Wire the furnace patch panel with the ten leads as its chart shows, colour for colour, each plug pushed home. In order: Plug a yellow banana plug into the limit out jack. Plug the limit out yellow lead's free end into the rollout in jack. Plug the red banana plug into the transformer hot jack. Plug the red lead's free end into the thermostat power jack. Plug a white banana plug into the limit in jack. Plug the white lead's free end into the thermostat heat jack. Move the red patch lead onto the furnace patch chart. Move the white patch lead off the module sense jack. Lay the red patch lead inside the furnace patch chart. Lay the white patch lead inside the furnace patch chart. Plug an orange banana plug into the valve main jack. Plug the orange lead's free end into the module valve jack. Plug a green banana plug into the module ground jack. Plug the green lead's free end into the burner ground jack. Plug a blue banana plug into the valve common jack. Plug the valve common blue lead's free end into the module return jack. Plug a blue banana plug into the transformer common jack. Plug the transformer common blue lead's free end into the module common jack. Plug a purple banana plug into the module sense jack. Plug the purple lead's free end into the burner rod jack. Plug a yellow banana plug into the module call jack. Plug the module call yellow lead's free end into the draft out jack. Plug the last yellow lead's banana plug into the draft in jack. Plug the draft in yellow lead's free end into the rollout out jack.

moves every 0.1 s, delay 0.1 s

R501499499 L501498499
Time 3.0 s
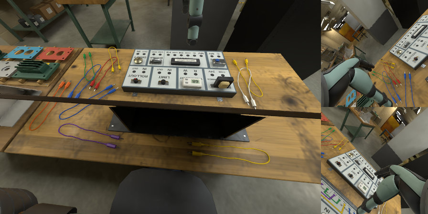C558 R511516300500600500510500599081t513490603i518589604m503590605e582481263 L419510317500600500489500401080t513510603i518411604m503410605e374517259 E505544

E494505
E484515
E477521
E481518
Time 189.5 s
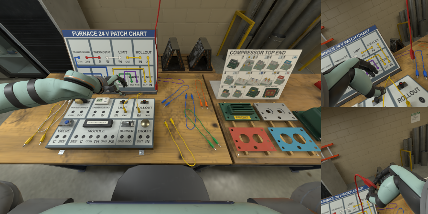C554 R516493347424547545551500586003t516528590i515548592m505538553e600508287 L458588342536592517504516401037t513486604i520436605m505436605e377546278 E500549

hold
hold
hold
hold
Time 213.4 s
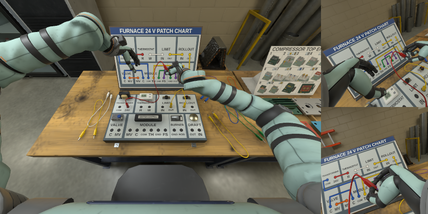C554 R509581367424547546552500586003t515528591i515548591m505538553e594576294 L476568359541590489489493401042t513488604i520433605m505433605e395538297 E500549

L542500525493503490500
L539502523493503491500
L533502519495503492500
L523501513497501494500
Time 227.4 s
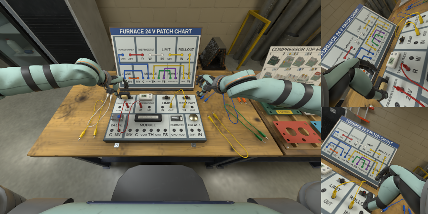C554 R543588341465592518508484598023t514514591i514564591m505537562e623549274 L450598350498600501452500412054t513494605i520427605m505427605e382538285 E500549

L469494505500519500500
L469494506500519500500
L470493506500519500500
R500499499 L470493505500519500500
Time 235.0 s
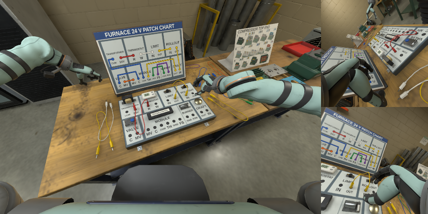C554 R543589341465592518507483598037t513514604i520564605m506564605e623549274 L415592358501600500405501468036t513494594i512427595m505463562e379543282 E500549

L499508499
L496520500500501500500
L494531501
L492540502500502500500
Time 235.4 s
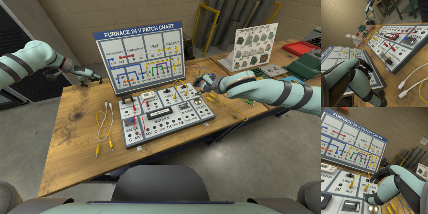C554 R543589341465592518508483598037t513514604i520564605m506564605e622549274 L414597358501600500405500468036t513494594i512427595m505463562e379545282 E500549

L492543503
L492543503501502501500
L493542502
L493541501501501501500
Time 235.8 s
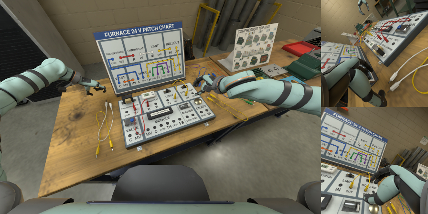C554 R543589341465592518508483598037t513514604i520564605m506564605e623549274 L410616360501600500404500471036t513494594i512427595m505463562e383556285 E500549

L494535500
L496528500500501501500
L499521500e514520506
L501515500
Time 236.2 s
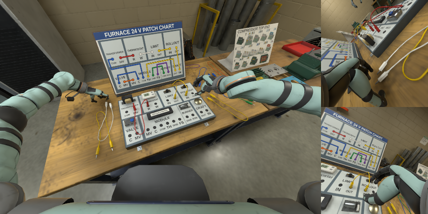C554 R543589341465592518508483598037t513514604i520564605m506564605e623549274 L407633361500600500404500473036t513494594i512427595m505463562e388566288 E500549

L500511499
L500507499t500498498i500503497
L500504498501500500500t500499500i500502500
L501502498t500496500i501504500m500500499
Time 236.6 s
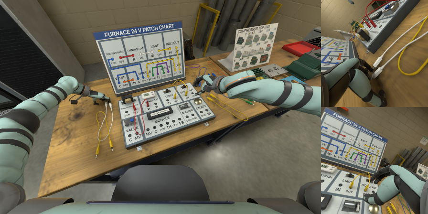C554 R543589341465592518508483598037t513514604i520564605m506564605e623549274 L407639361500600500404500473035t513494594i512428595m505463562e392571289 E500549

L501501499t500493500i501506500m500500497
L500501499t500495499i501505499
L501501499t500494499i500506498m500500497
L501501499t500495499i500504498m501500497
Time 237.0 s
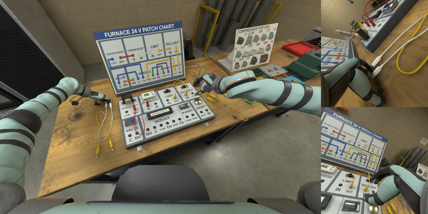C554 R543589341465592518508483598037t513514604i520564605m506564605e623549274 L407640361500600500404500473028t513489593i513434594m505463560e392572289 E500549

Lt501493497i501507496
Lt501493497m500500497
Li501504499
Lt500496499i500503500m500500498
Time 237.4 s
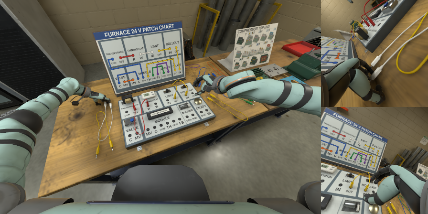C554 R543589341465592518508483598037t513514604i520564605m506564605e623549274 L407641361500600500404500473018t513482591i514440590m506463557e392573290 E500549

Lt500496499i500503500m500500498
L501498498t500503501i499498501m500501507
Lt501501501i500499502
L501498499i500501501m500500506
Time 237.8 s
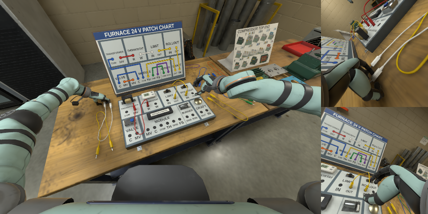C554 R543589341465592518508483598037t513514604i520564605m506564605e623549274 L408641361500600500404500473012t513478589i514443590m505463556e392573289 E500549

Lt501497499i501504499m500499500
L501498499t500494498i501507498m500500497
Lt500495499i500505499
L501498499t500500501i500500501m500500502
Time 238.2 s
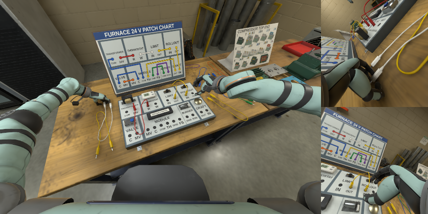C554 R543589341465592518508483598037t513514604i520564605m506564605e623549274 L408641361500600500404500473011t514478590i515445590m505463560e392573289 E500549

Lt500499502i500503502
Lt500498501
Lt500496500i500504500
Lt501496500i501505500
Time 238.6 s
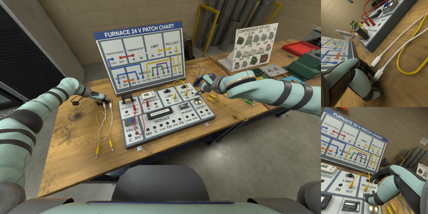C554 R543589341465592518508483598037t513514604i520564605m506564605e623549274 L408641361500600500404500473006t514475591i515449592m505464562e392572290 E500549

Lt500500499i500502499
Lt501498498i501504498m500500499
Lt501495496i501506496m500500497
Lt501493497
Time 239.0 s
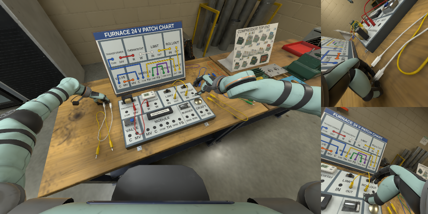C554 R543589341465592518508483598037t513514604i520564605m506564605e623549274 L408641361500600500404500473005t514474591i515451592m505463562e392572290 E500549

Lt500493497i501506497m500500497
Lm500500497
hold
Lt501493498m500500497
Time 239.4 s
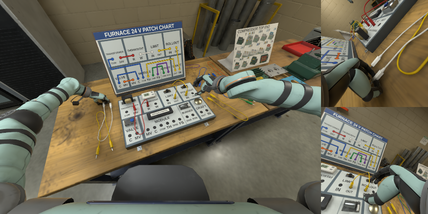C554 R543589341465592518508483598037t513514604i520564605m506564605e623549274 L408641361500600500404500473003t514473590i516452590m505463558e392573289 E500549

hold
hold
Lt501493497m500500498
L501498498
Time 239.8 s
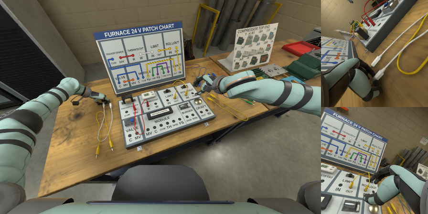C554 R543589341465592518508483598037t513514604i520564605m506564605e623549274 L408641361500600500404500473002t514473590i516452590m505463555e392573289 E500549

hold
Li501505499m500499498
hold
hold
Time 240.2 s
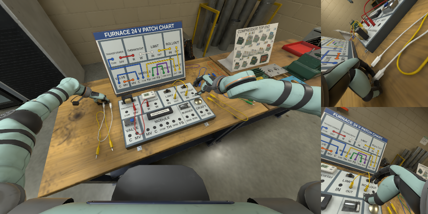C554 R543589341465592518508483598037t513514604i520564605m506564605e623549274 L408641361500600500404500473002t514473590i516452591m505463554e392572289 E500549

Lt502492496i501507497
L501497498
L501496498
L500495499
